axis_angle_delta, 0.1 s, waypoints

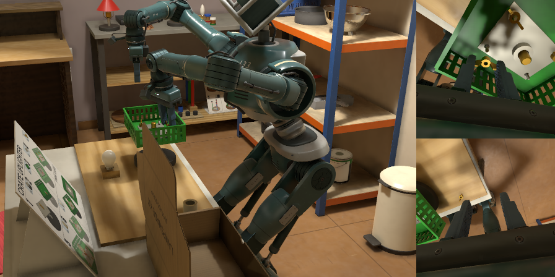R 403 -265 973, 0 0 -100, -19 -98 0, 44. L 376 53 911, -13 -7 -99, 39 -92 1, 31. Base. Camera 783 1568 1522, -31 -87 -39, -94 34 0

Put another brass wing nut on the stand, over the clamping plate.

right position: 0.0 0.1 0.0
left position: 0.5 0.2 -0.4; rotation: -0.18 0.53 -0.83 0.1; gripper: 2.2
base: 0.0 0.0 0.0
